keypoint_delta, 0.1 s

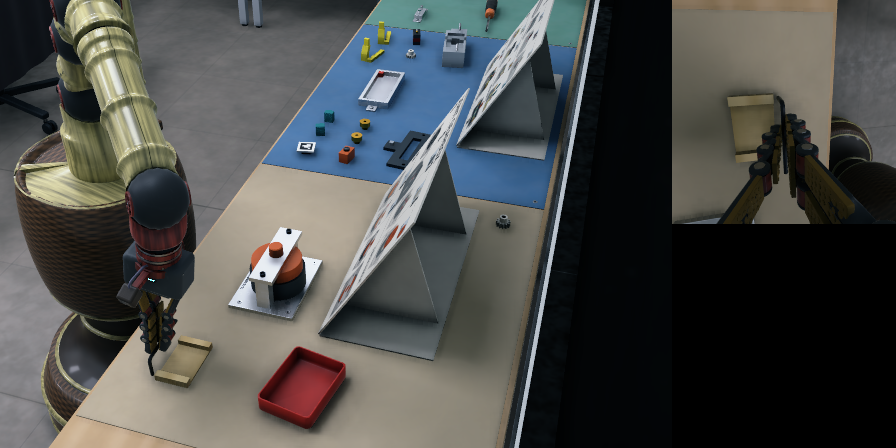R -292 883 888, -15 99 5, -94 -16 30, 4. Base. Camera 933, -1 60 80, 100 2 0

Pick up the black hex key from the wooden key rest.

R489496504524500492533506490 B500500500
